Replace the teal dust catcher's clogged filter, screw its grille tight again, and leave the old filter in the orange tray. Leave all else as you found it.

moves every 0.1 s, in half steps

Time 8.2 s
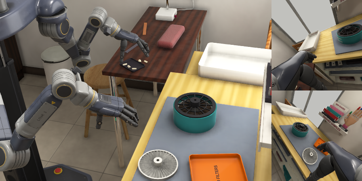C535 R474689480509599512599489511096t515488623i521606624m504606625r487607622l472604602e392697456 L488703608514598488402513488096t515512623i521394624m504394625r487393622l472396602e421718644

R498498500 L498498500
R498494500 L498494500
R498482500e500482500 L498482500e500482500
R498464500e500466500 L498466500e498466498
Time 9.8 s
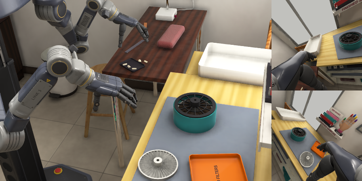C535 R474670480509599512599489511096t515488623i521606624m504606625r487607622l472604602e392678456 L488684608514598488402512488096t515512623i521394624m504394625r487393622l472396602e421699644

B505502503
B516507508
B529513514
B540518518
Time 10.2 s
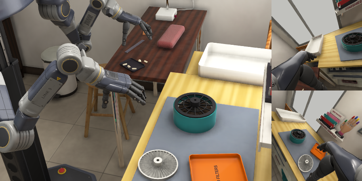C535 R485669482510599513598489514096t515488623i521606624m504606625r487607622l472604602e402678456 L494683611515598489402513485096t515512623i521394624m504394625r487393622l472396602e426699645

B546521521
B548523523
B546522522
B540518519
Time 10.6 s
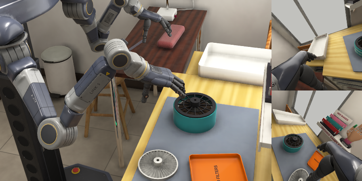C535 R515670490508599513597490521096t515488623i521606624m504606625r487607622l472604602e431678458 L516685619515598490403512478096t515512623i521394624m504394625r487393622l472396602e444699648

B529513514
L490494498 B517508509
hold
hold
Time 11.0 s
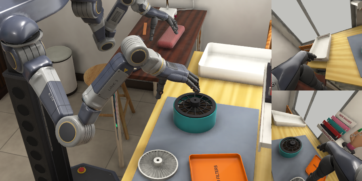C535 R523670493508599513597490523096t515488623i521606624m504606625r487607622l472604602e444678459 L521684622515598490404512476096t515512623i521394624m504394625r487393622l472396602e450699649

hold
hold
hold
R506502500
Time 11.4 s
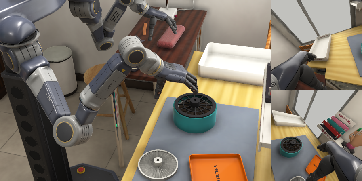C535 R522670492508599514597489523096t515488623i521606624m504606625r487607622l472604602e443678460 L521684622515598490404512476096t515512623i521394624m504394625r487393622l472396602e450699649

hold
hold
hold
hold
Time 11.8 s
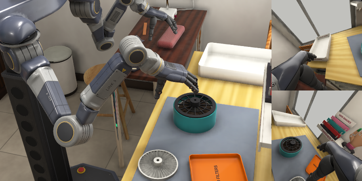C535 R522670492508599513597489523096t515488623i521606624m504606625r487607622l472604602e444678460 L521684622515598490404513476096t515512623i521394624m504394625r487393622l472396602e450699649

hold
Li501500500r500505501
Lm501500500r500528499l501515506
Li502500500m502500500r501560478l505546502
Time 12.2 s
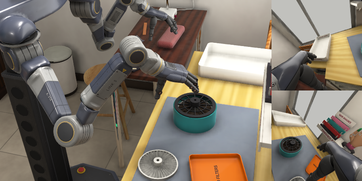C535 R523670492508599513597489523096t515488623i521606624m504606625r487607622l472604602e444678460 L521684622515598490404512476096t515512623i522395624m505394625r487414622l473406607e450699649

Lr502558452l507563477
Lr504532448l506546454
Lr502507468l503516460
Ll501500482
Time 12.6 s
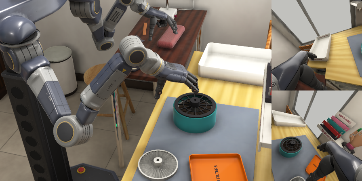C535 R523670492508599513597489523096t515488623i521606624m504606625r487607622l472604602e444678460 L521684622515598490404512476096t515512623i523394624m506394625r490460568l478461564e450699649

Lr500500498l500498495
R492504498500502496500 L501500490500504500500t500494501i500510501m500507500r500500499l501500496
R477512489501508488500 L508506468502516500500t500488501i500515501m500512500
R461522482499514480500 L515512447504526500500t500487501i501513500m500512500
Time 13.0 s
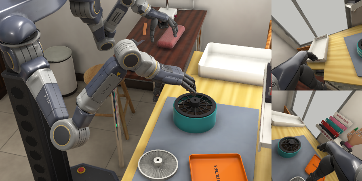C535 R520672491514598513597483519096t515488623i521606624m504606625r487607622l472604602e440681460 L522685617514599490402512484083t515503624i523407625m506403625r490460566l479461560e452699649

R449530477499518474500 L520514431504532500500t500487500i501511500m500512500
R443534475500520470500 L522516423504536502500t500489500i500505500m500511500
R443534475500520470500 L522516421506538502500t500494500i500505500m500505500e540488502
R445534475500520470500 L524516421506538500500t500499500i500501500e542486502
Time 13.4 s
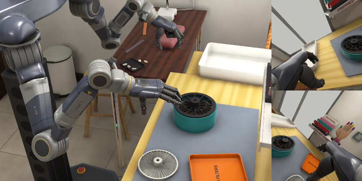C535 R509679485537592509592462504096t515488623i521606624m504606625r487607622l472604602e421700469 L527689601510599491401511512062t515492624i524415625m506414625r490460566l479461560e459698649

R445534475500522470500 L524518423504538500500t500492500i500505500m500503500r500500499l500500499e544486498
R445536477500520472500 L522518423504536500500t500499500i500501500m500502500r500499500l499500500e546488494
R447534479499518474500 L522514427504534500500t500491500i500505500m500505500r500499499l500500499e546486492
R451532479501518474500 L522514431504534500500t500502500i500499500m501501500r500500501l500500501e545484490
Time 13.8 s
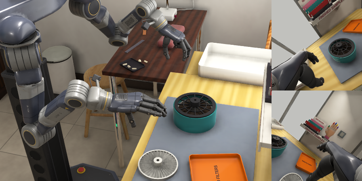C535 R499686480558582502582443491096t515488623i521606624m504606625r487607622l472604602e402713500 L533693584506600493408509538053t515486624i524419625m506417625r490459566l479461559e470694648

R451532479501520474500 L522516429502534500500e547482488
R451536479499520474500 L522516427502536500500e549480485
R453536479499518474500 L522516425504536500500m500499500
R455534480499516476500 L522516425504536500500
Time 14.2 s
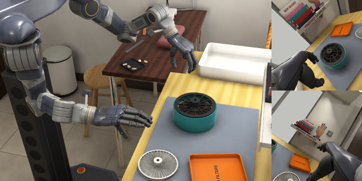C535 R489692475572569492566428480096t515488623i521606624m504606625r487607622l472604602e397707538 L538697568503600494422506562058t515490624i524417625m507416625r490460567l479461560e481690645

R459530482499514480500e508460581 L517512437504538500500
R465524486499512484500e521466563 L512508455504538500500l500500499
R473518489499510486500e520474543 L510508462504536500500
R478514491499508488500 L512510459504532502500
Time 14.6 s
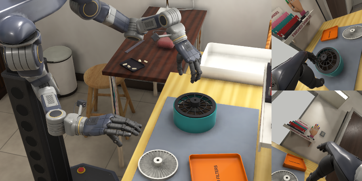C535 R483697471579559485555420475096t515488623i521606624m504606625r487607622l472604602e400699552 L541699558501600497442503581058t515490624i524417625m507416625r490460567l478461559e490685640

R486508493500506492500 L515516445504526502500
L518522431502522500500
L518524435502518500500
L515524447500514500500
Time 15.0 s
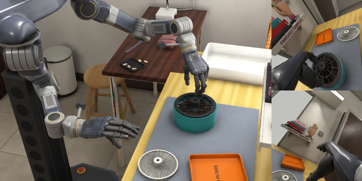C535 R482698471580557484552419474096t515488623i521606624m504606625r487607622l472604602e400698554 L546704545499600500455500590058t515490624i524417625m507416625r490460567l478461559e498681632

L510520460500512498500
L505514472500510498500
L503506484
L500502496500502500500
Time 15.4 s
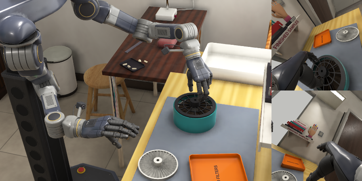C535 R482698471580557484552419474096t515488623i521606624m504606625r487607622l472604602e400698554 L547707539500600500461500592058t515490624i524417625m507416625r490460567l478461559e500680627

L498500500
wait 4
R496498500 L496498500
hold
hold
hold
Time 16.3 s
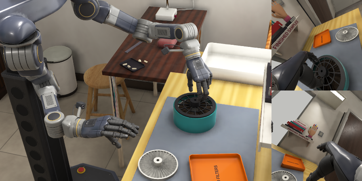C535 R482697471580557484552419474096t515488623i521606624m504606625r487607622l472604602e400698554 L547707539500600500461500592058t515490624i524417625m507416625r490460567l478461559e500680627

L496516500t500495500i500505500m500505500
L496532502e492510504
L496534502t500495500i500505500m500505500
L496526500t500496500i500505500m500505500
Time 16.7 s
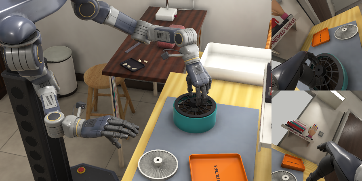C535 R482697471580557484552419474096t515488623i521606624m504606625r487607622l472604602e400698554 L547713540500600500461500592048t515485624i524422625m507422625r490460567l478461559e499682627

L498516500t500496500i500505500m500505500
L498508500t500496500i500505500m500505500
L498504500t500496500i500505500m500505500
L498502500t500496500i500505500m500505500
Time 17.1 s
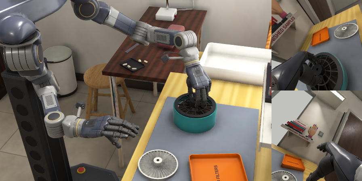C535 R482697471580557484552419474096t515488623i521606624m504606625r487607622l472604602e400698554 L547715540500600500461500592037t515480625i524429625m506428625r490460567l478461559e498684627

L498502500t500496500i500505500m500505500
L498504500t500501500i500501500m500502500
L498508500500496500500t500491498i499504499m500504498r500500498
L498512500500488500500t501480495i499509498m499508497r500500497l501500498
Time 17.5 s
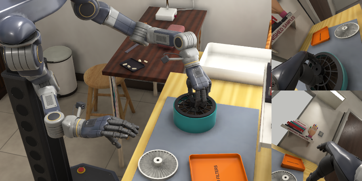C535 R482697471580557484552419474096t515488623i521606624m504606625r487607622l472604602e400698554 L547716539500600500460500592035t515480624i524430625m507430625r490460566l478461559e497684627

L498508500500476500500t502473493i499512497m499511496
L498506500502466500500t503474493r500500497l501499497
L498506500502456500500t504474493i498512497m500512496r500500497
L500506502500448500500t507474493m500513496l501500498
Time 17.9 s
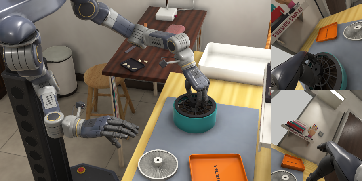C535 R482697471580557484552419474096t515488623i521606624m504606625r487607622l472604602e400698554 L546717539500600500436500577031t509478624i524433625m507430625r491460562l479460556e495687626

L500506502500440500500t510474493i498510497r500500497l500500498e491516483
L502504504502434500500
L502504506502434500500t515474493m498514496r499500497l500500498
L502504506500438500500t518474493m498515495r499499497l500499498
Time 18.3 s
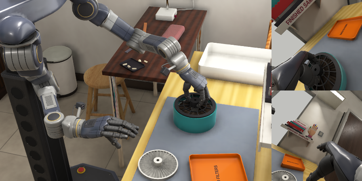C535 R482697470580557484552419474096t515488623i521606624m504606625r487607622l472604602e400698554 L546717539501600499410501543030t506477623i525435624m507430625r490460559l479460553e494690621

L502504506500458500500
hold
Lt509474492i497511497m500513496r500499499l500499499
R498500500 Lt504475493i497513497m500512496
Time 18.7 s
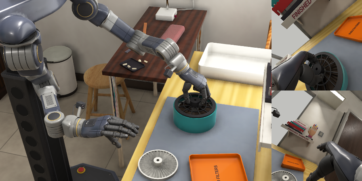C535 R482697471580557484552419474096t515488623i521606624m504606625r487607622l472604602e400698554 L547717540500600500405500531031t520477624i524431625m506431625r490459557l478459552e494690618

L496504498t502481495i498510497m500509497
L496498498500500498500t500493499i500504499m500503499
L494490500496502494500t499501500i501499500m500499500r500501501l500501501
L492480498491508483500t500502500i501498500m500498500e487508521
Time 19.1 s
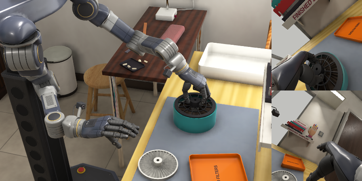C535 R482698471580557484553419474096t515488623i521606624m504606625r487607622l472604602e400698554 L547716540503600498405504532034t519479624i524430625m505430625r490459557l478459552e494691618

L488470497487512473500t500503500i500497500m500497500
L484470505486512469500t500504500i500496500m500496500
L479478511486512469500t498511500i500488500m500488500r500500502l501501502
L475486519486512469500t497512500i500486500m501486500r500499505l501501504
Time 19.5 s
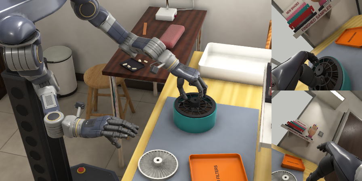C535 R482697471580557484552419474096t515488623i521606624m504606625r487607622l472604602e400698554 L544710540525596486412528539051t518487624i525421625m505421625r490460559l478460554e485696626

L469492524486512469500t497509500i499489500l500501503e408542543
L467498526486512469500r500500503l500500502e394538540
L467502524488512469500t498502500r500500502l500500502e396526540
L475506519486512469500r500500502e410512539
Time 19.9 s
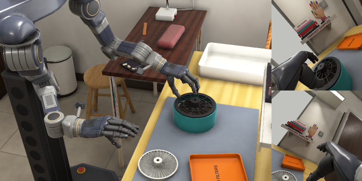C535 R482697471580557484552419474096t515488623i521606624m504606625r487607622l472604602e400698554 L538709545545585474426552542065t516493624i524413625m506413625r490459563l478460557e463704635

L481508511487512473500t499500500r500500502e432500536
L488510503493508484500r500500502l501500502e465496522
L494508500e487498509
Le498500502
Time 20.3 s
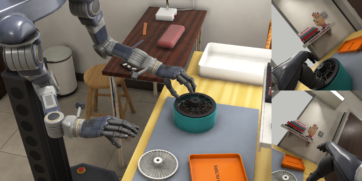C535 R482697471580557484552419474096t515488623i521606624m504606625r487607622l472604602e400698554 L537710546552579467434562543064t515493624i524413625m506413625r490459566l479461559e453704640

L500504500500500502500
hold
hold
L489502481
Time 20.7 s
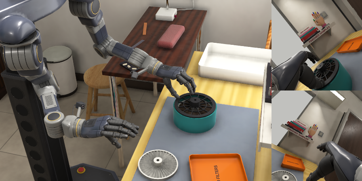C535 R482697471580557484552419474096t515488623i521606624m504606625r487607622l472604602e400698554 L536711546552579467433561543064t514492624i524413625m506413625r490459566l479461559e454704640

L478500461t501502500
L481500439
L492498425
L502500430t502502500e494526418
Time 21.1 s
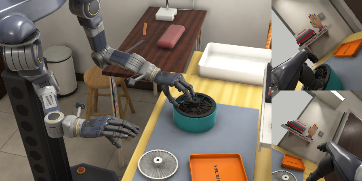C535 R482697471580557484552419474096t515488623i521606624m504606625r487607622l472604602e400698554 L534710532551579467433561543065t515493624i524413625m506413625r490459566l479461559e452710626

L511504449t501501500e526508455
L520504459e559492485
L526500461e571484492
L538500460t501504500e577478488
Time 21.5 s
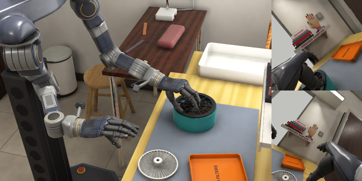C535 R482697471580557484552419474096t515488623i521606624m504606625r487607622l472604602e400698554 L539711523551579467433561543063t515491624i524413625m506413625r490459566l479461559e462709620

L560500457e589470481
L582500466t501505500e589464481
L595500485
L596500511t501505500
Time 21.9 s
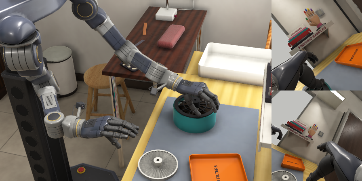C535 R482697471580557484552419474096t515488623i521606624m504606625r487607622l472604602e400698554 L556711517551580467433561543063t515492624i524413625m506413625r490459566l479461559e480702616

L588500539t501505500
L577498564t500505500
L560498583t499506500e511478557
L535498596t497507500e494482570
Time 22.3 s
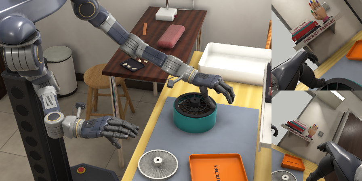C535 R482697471580557484552419474096t515488623i521606624m504606625r487607622l472604602e400698554 L571711530551579467433561543063t518492625i524413625m506413625r490459566l479461559e486696623

L509500601e476490577
L481500597t497507500e458496578
L455502588e440502575
L434502573
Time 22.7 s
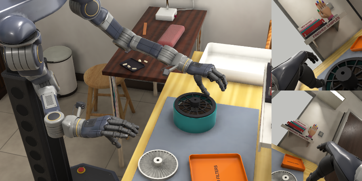C535 R482697471580557484552419474096t515488623i521606624m504606625r487607622l472604602e400698554 L565710550552579467434562542064t514492625i524413625m506413625r490459566l479461559e477696639

L417504554
L408504529
L404504501t500507499e420524506
L407504475e435524488
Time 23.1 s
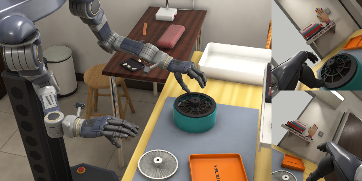C535 R482697471580557484552419474096t515488623i521606624m504606625r487607622l472604602e400698554 L546710553552579467434562542064t514493625i524413625m506413625r490459566l479461559e459700645

L416504451
L434502432
L452500417
L472500418t501507499
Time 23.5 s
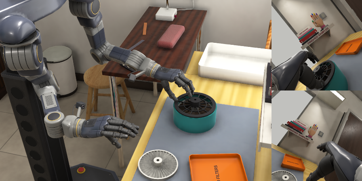C535 R482697471580557484552419474096t515488623i521606624m504606625r487607622l472604602e400698554 L534710538552579467433561542066t513494624i524413625m506413625r490459566l479461559e450708633

L493502440
L504502456t502505500
L508504466t503504500
L508506466t503503500
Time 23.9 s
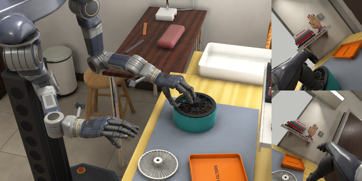C535 R482697471580557484552419474096t515488623i521606624m504606625r487607622l472604602e400698554 L534710529551579467433561543066t514495624i524413625m506413625r490459566l479461559e448712618

L518506461t503503500e570490504
L543504448e616476506
L567502444t503505500e625466489
L586502457e605462482
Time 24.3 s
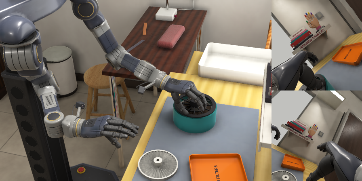C535 R482697471580557484552419474096t515488623i521606624m504606625r487607622l472604602e400698554 L545710518551579468433561543065t515493624i524413625m506413625r490459566l479461559e469707617

L595500479e583462488
L596500509e560466501
L590500535e541470518
L579500560t500504500e526476535
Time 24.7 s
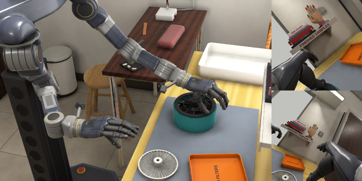C535 R482697471580557484552419474096t515488623i521606624m504606625r487607622l472604602e400698554 L564710521551579467433561543065t518494624i524413625m506413625r490459566l479461559e484700617

L562502579e511482551
L539500594t497505500e493486564
L513500601t496506500e478490573
L485500597t496506500
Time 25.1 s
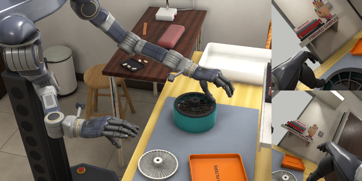C535 R482697471580557484552419474096t515488623i521606624m504606625r487607622l472604602e400698554 L571710540552579467433561542064t516492625i524413625m506413625r490459566l479461559e483696630

L461502590
L438502575t498506500
L421502558t499507500
L408504533e414516531
